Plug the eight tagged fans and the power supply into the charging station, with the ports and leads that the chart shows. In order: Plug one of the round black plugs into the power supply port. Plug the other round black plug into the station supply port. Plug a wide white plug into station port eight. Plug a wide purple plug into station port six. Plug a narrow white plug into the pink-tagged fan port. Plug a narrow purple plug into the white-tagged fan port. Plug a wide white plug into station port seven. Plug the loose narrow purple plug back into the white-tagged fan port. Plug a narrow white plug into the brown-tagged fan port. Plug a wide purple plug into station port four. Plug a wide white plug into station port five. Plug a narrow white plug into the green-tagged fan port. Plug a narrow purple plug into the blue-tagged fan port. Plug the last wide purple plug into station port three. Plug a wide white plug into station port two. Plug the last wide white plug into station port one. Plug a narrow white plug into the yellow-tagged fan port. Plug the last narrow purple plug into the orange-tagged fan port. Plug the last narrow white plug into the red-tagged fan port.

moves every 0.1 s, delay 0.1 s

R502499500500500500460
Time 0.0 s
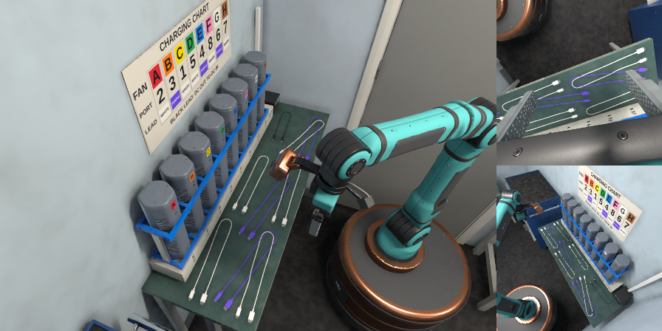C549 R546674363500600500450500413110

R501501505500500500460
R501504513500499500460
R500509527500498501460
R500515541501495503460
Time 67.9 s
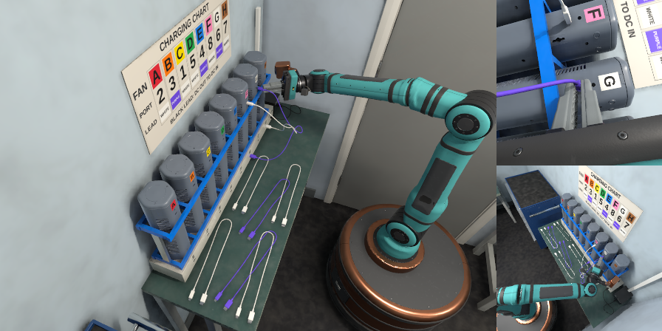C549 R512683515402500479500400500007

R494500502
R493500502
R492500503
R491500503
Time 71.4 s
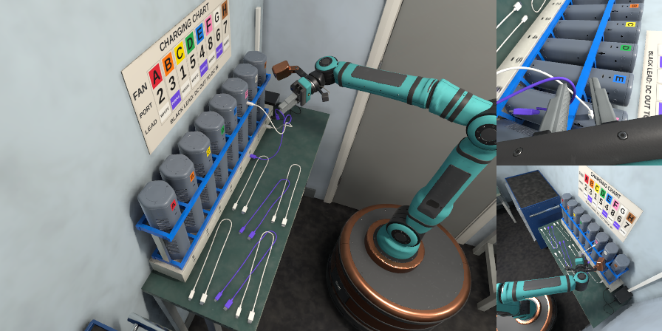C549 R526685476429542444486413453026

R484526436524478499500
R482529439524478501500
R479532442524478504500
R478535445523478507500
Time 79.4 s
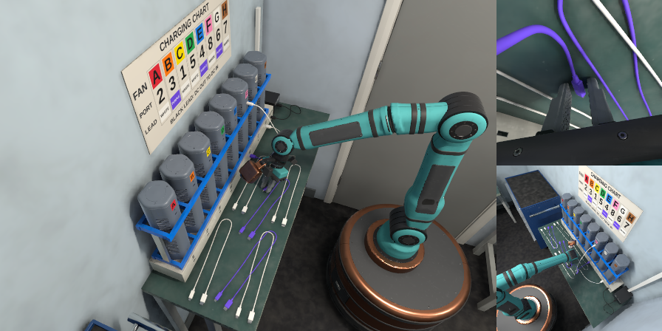C549 R515760449471593477563500422022

R501480500
R501483501
R501489501
hold
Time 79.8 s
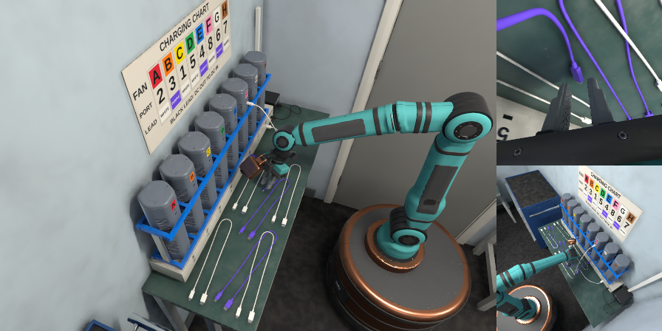C549 R515754449471593477563500422022

hold
hold
R501506499
R501512499
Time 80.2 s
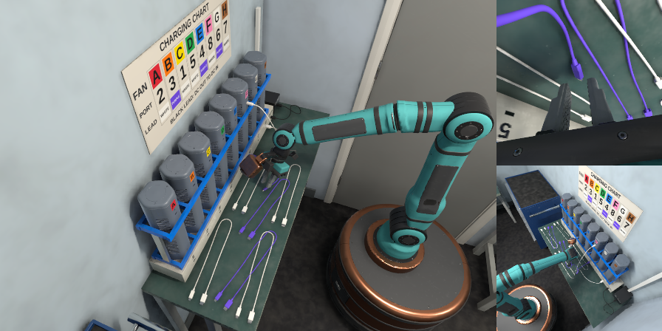C549 R515753449471593477563500422022

R500517500
R500516500499499500500
R500512500
R501508500
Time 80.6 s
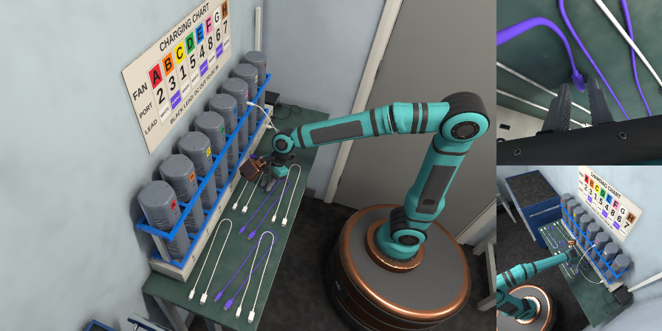C549 R515760449471593476563499423022

hold
hold
R501499500
R501499500500500500496
hold
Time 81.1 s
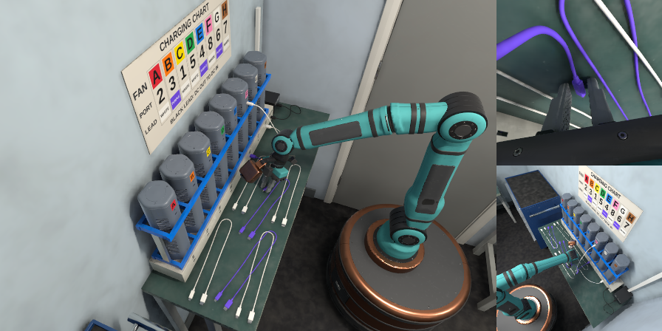C549 R515761449471593476563499423022

R501499500500500500478
hold
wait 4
R501499500500500500515
R501499500500500500509
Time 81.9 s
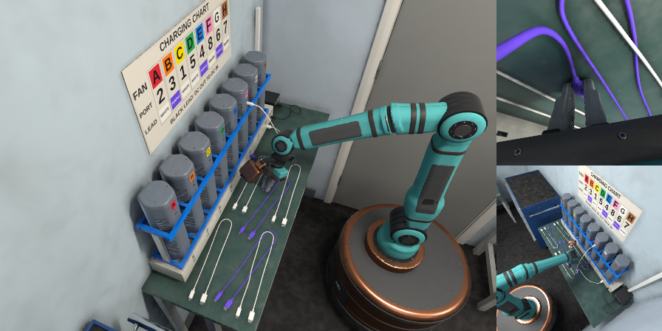C549 R515761449471593476563499423013

hold
hold
R501496500
R501492500
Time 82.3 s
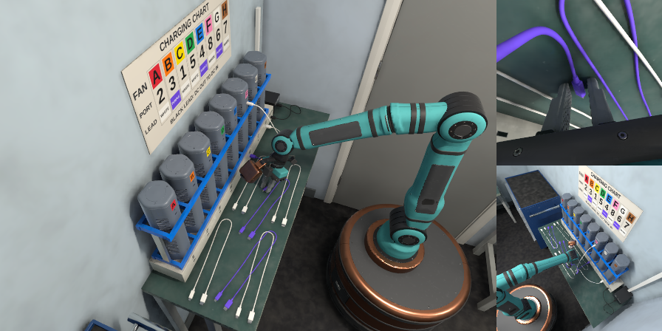C549 R515761449471593476563499423022

R501486500
R501481500501500500500
R501480500
R501483500
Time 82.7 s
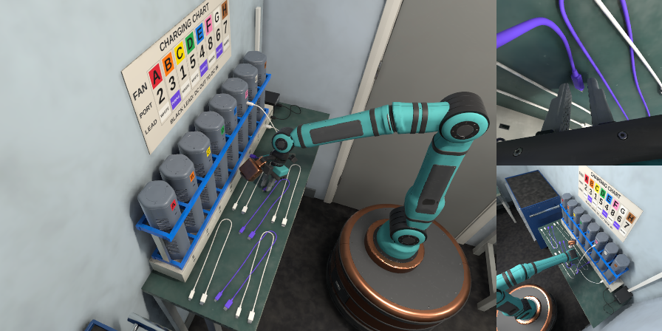C549 R515756449471593476563500423022

R501490501
R501495501
hold
hold
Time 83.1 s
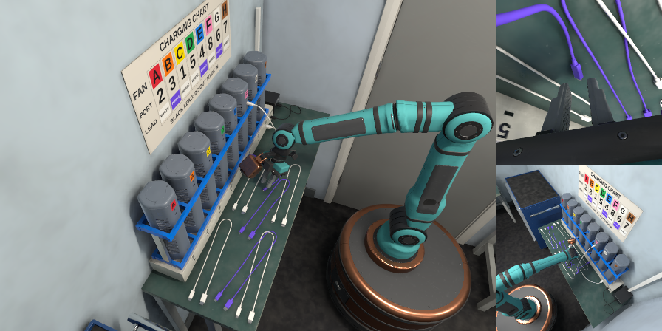C549 R515753449471593476563500423022

R502503500495501507506
R502508501489501514500
R502513501488501515500
R501514501492501511500
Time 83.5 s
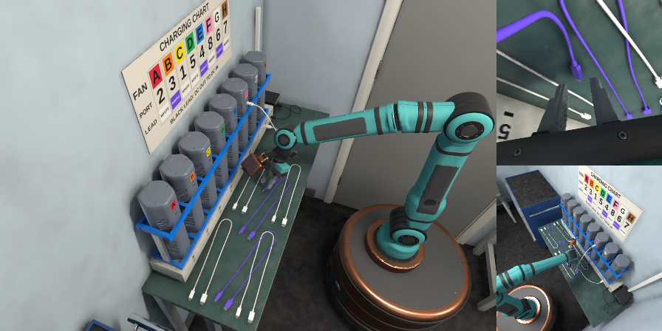C549 R516754449465589472563500422028

R500513499496501506500
R500509499498501503496
R500504499
R500501500500500500500
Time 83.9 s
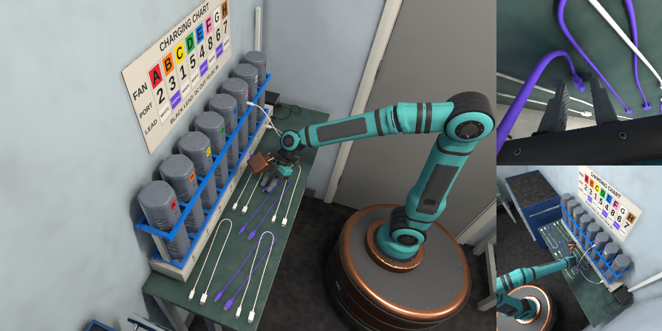C549 R515759449456583465562500422027

hold
R501499500500500500476
hold
hold
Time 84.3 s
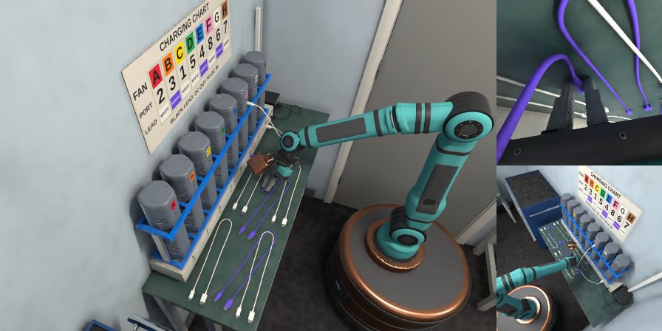C549 R515760449456583465562500422013

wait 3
R501491500
R502481500
R507467501502502501500
R515456503504505501500
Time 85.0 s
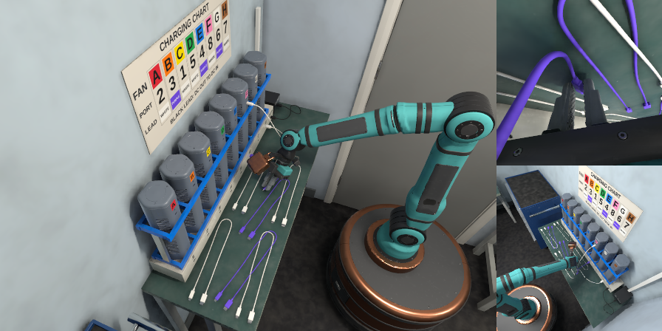C549 R515758449456583465562500421013

R527448508507511503500
R537443513510516504500
R540440519512519505500
R538437523513520504500
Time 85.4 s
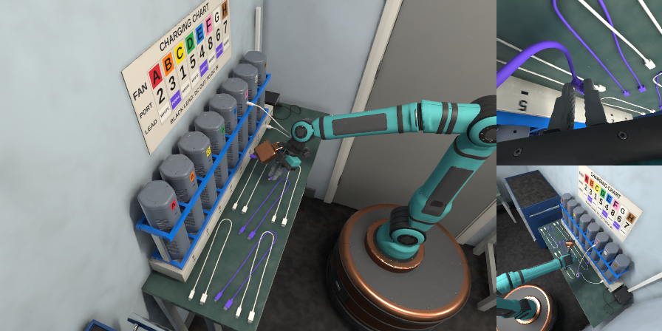C549 R523741451450583476553507415013

R533436528513521504500
R529435531514521503500
R526434535515521503500
R523435539515521502500
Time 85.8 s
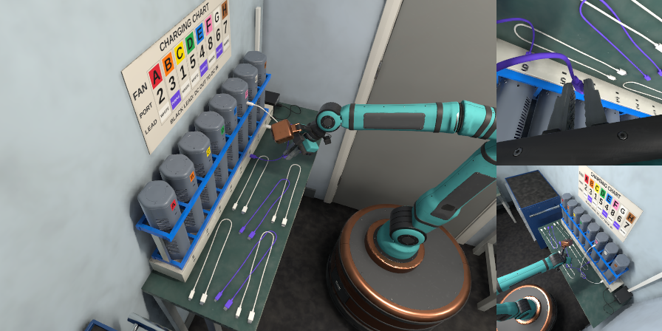C549 R537716462443582506527525407013

R518437545516521502500
R513440552516522502500
R504447559517522501500
R495454564517522500500
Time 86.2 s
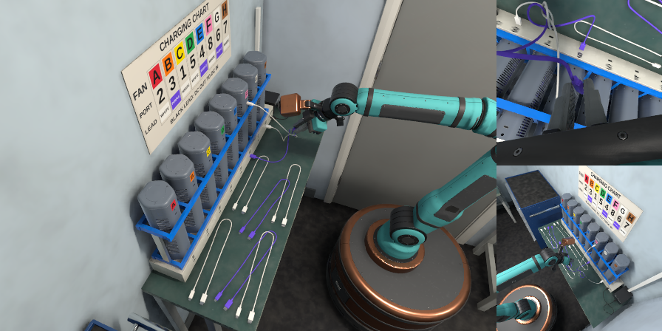C549 R543694478447577535502542409013

R479465564517521499500
R465475561517521499500
R453487552515518499500
R447494543513515499500
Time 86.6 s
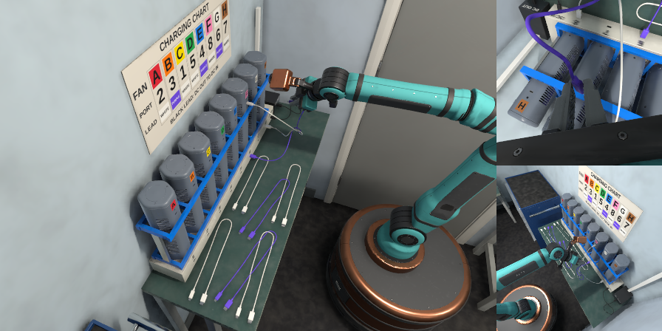C549 R535682500460569561481558421013

R450500532509510499500
R456502523
R467503515
R477501509
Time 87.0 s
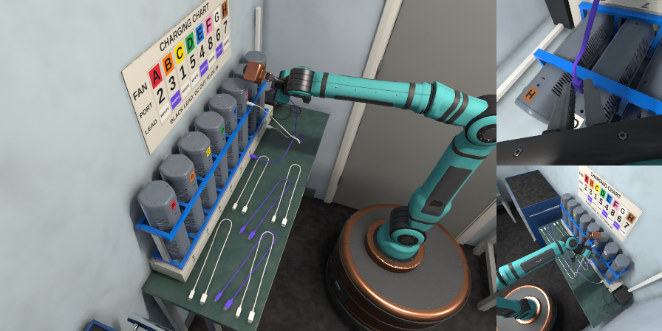C549 R520682511468563571473565429013

R488500505
hold
hold
hold
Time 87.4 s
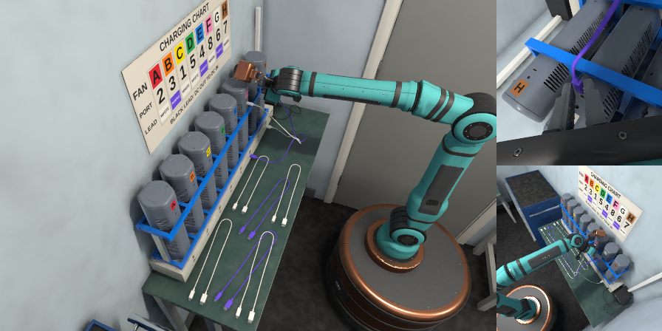C549 R513683513468563571473566430013

hold
hold
R500499500
R499499501
R497499502
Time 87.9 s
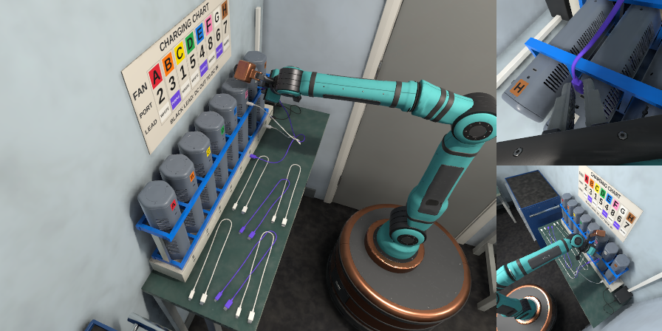C549 R513683514468563571473566430013

R495499502
R494499502501501501500
R494499502
R495499503
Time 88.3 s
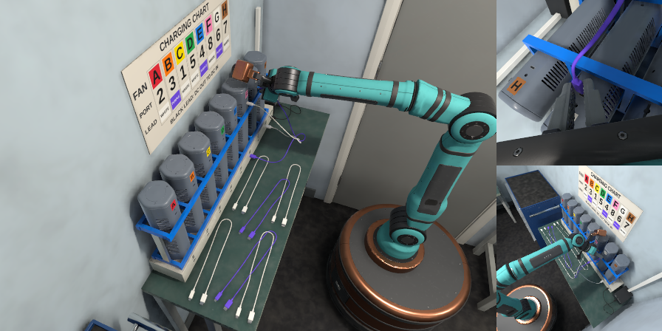C549 R511683514468562572472566430013

R495499503
R495499503
R494499502
R494499502
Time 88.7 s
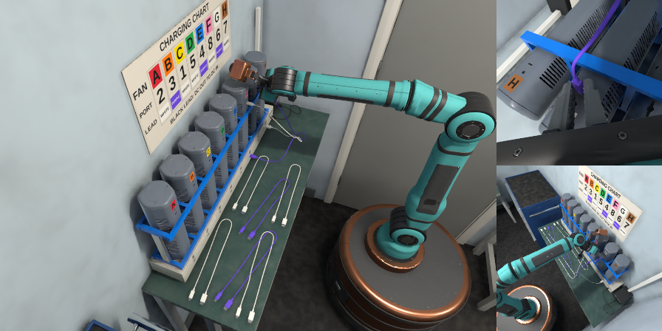C549 R509683515468562572472566431013

R494499502
R493499503500499500500
R492499503
R492499503
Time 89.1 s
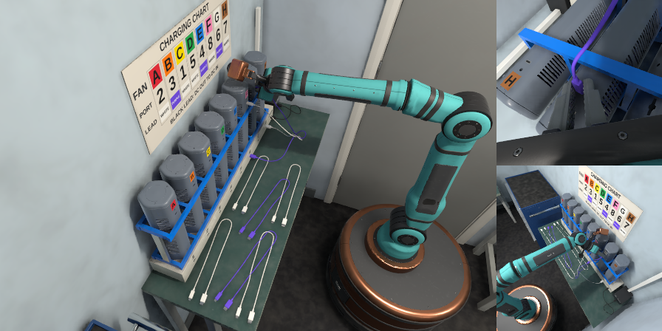C549 R508683516469562572472566431013

R501499500
hold
hold
hold
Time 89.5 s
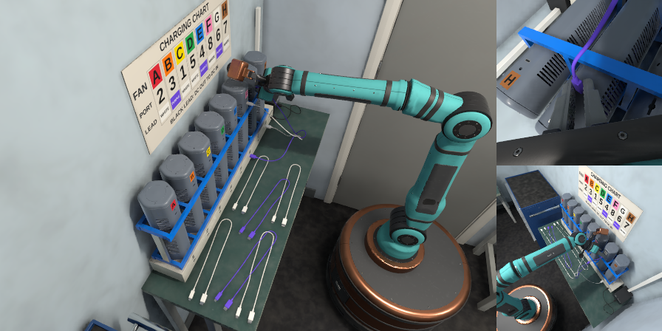C549 R507683516468562572472567431013

hold
hold
R502500499
R504500499
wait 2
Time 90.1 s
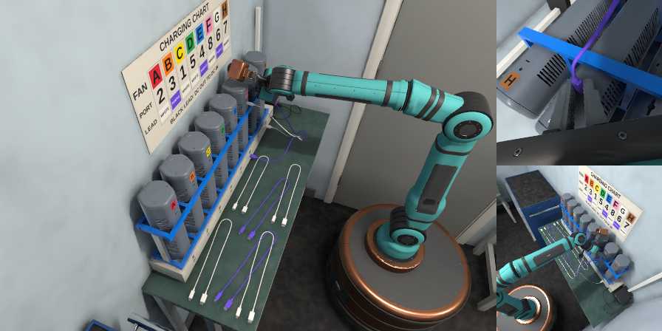C549 R508683516468562572472567431013

hold
R501498500500500500500
hold
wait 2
R502499500500500500515
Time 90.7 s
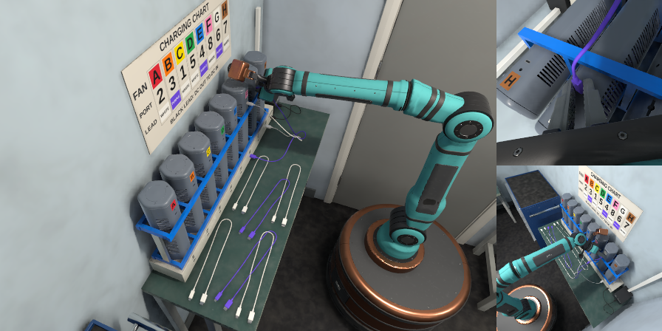C549 R508683516468562572472567431013

R502499500500500500514
hold
hold
R502496497
R505492491
